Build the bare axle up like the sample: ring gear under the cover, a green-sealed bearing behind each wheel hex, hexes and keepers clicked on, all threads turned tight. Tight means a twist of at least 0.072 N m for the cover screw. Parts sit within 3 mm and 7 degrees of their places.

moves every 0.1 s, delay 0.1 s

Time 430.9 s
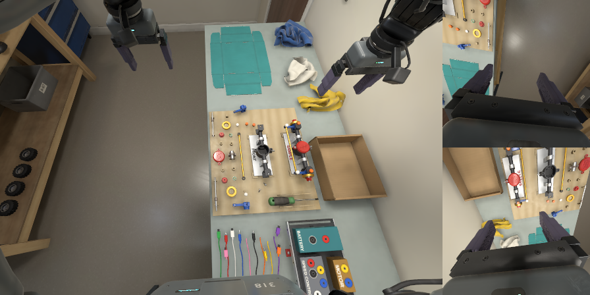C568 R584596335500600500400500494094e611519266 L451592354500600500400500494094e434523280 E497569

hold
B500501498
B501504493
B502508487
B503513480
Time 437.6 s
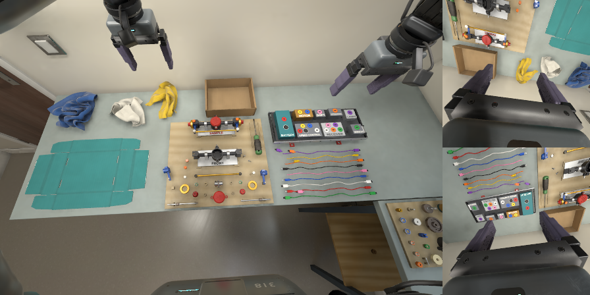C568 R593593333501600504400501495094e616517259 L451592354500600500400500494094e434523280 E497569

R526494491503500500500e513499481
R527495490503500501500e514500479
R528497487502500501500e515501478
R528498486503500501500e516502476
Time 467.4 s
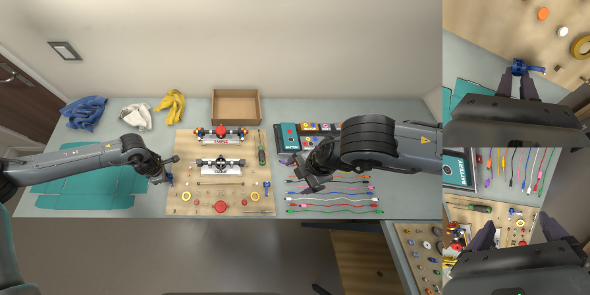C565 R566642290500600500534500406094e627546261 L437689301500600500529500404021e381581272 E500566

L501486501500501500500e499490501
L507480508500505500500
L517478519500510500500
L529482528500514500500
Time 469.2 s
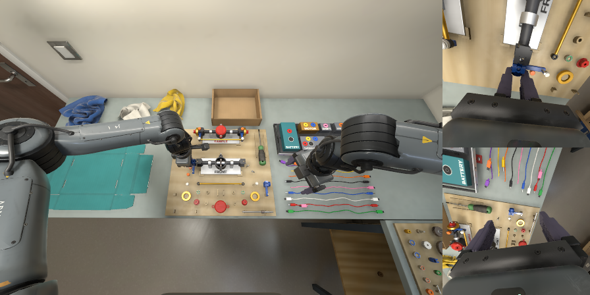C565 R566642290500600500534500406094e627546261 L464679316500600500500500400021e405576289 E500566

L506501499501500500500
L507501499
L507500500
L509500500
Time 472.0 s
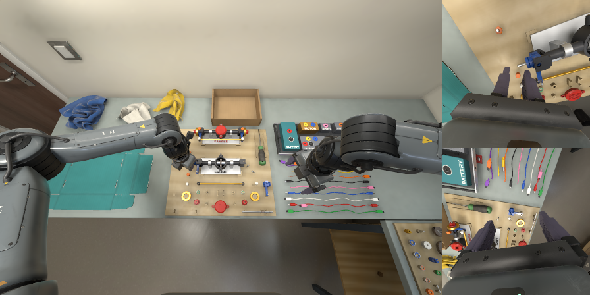C565 R566642290500600500534500406094e627546261 L463678311500600500587500450029e400582286 E500566

hold
hold
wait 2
L500488504507501495497
L501475511515503490500
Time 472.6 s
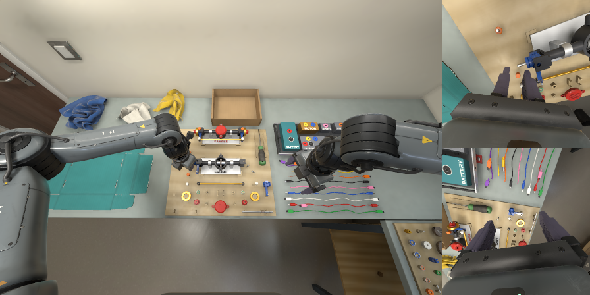C565 R566642290500600500534500406094e627546261 L464675312504600505586499449029e397581284 E500566

L498469520521504487500e459487474
L499471528524505484500
L498486534524506483500
L497504537524505482500
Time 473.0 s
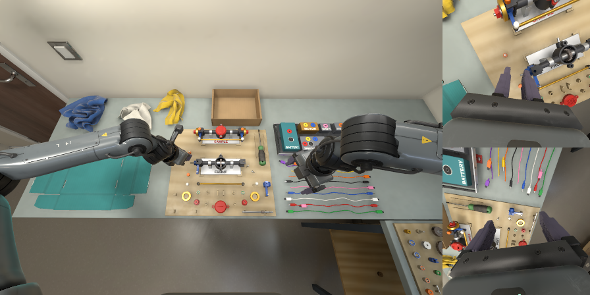C565 R566642290500600500534500406094e627546261 L464665322523592533582499443026e384578275 E500566

L498519532524505482500e471537457
L497527523523505482500e482547459
L497527515520504485500
L497522509516502488500
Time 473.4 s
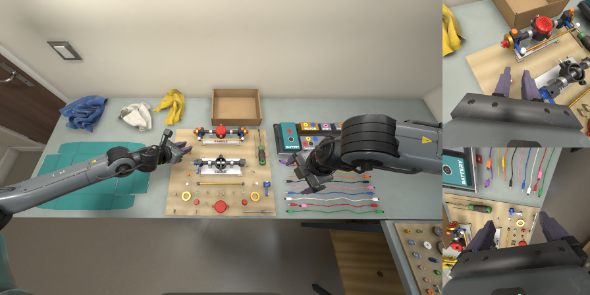C566 R566642290500600500534500406094e627546261 L462673334547567557578499437026e372592258 E500566

L500512505510501493500
hold
L500502500
hold
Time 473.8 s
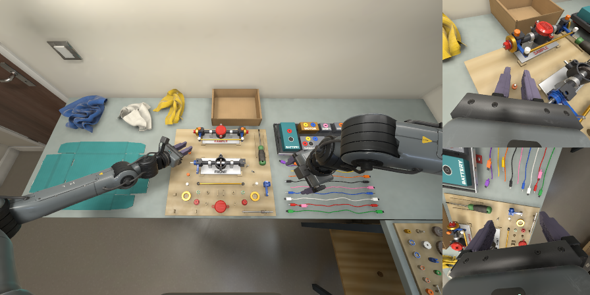C565 R566642290500600500534500406094e627546261 L462677336553556564577500436026e372599254 E500566

hold
hold
hold
L502509499
L503518498500501499500
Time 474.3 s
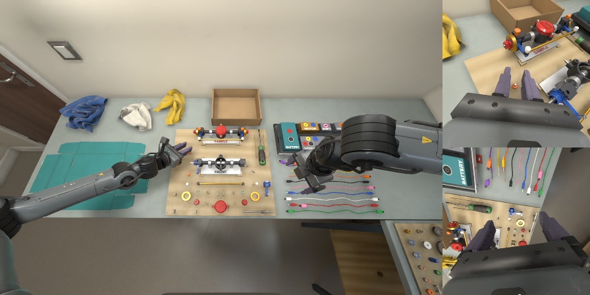C565 R566642290500600500534500406094e627546261 L462679336553556564577500436026e372600254 E500566

L503520498
L501518499
L501516499
L500513499
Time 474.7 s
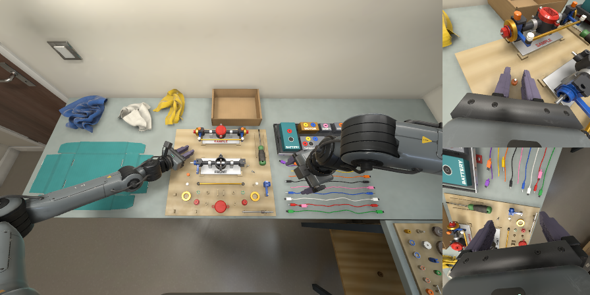C565 R566642290500600500534500406094e627546261 L463687335554555563576499435026e375605255 E500566

L500507500
hold
hold
hold
L499500500500500500474
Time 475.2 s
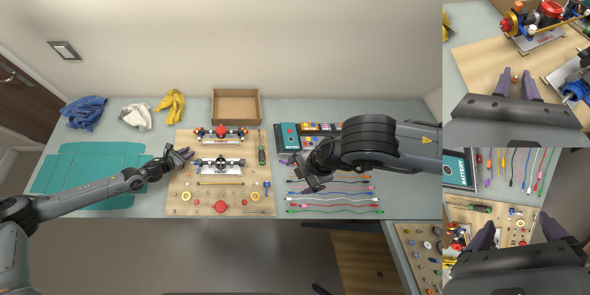C565 R566642290500600500534500406094e627546261 L463689335554555563576499435026e376606255 E500566

hold
hold
hold
hold
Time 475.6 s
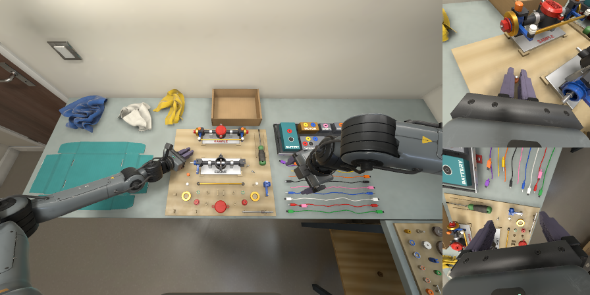C565 R566642290500600500534500406094e627546261 L463689335554555563576499435012e376606255 E500566

hold
L500499500499500500500
L500494500497500502500
L500489500494500505500
L502492500487502511500
